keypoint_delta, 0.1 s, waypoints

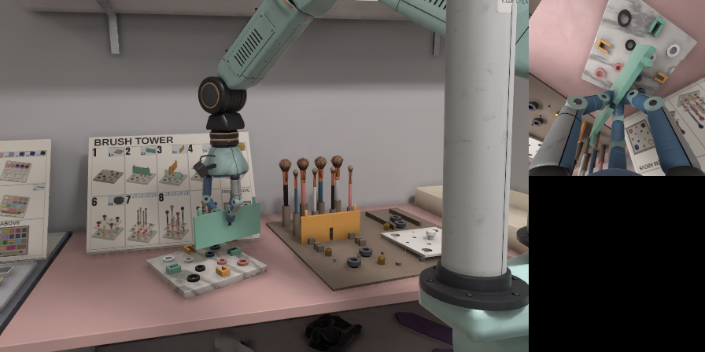R -83 252 819, 0 100 0, -57 0 82, 0, tips 0 -11 146, 7 5 144, -3 4 145. Base. Camera 369, 0 20 98, 100 2 0

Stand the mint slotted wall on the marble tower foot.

R480499494513500479483501518t500525484i474484477m526482475 B500500500
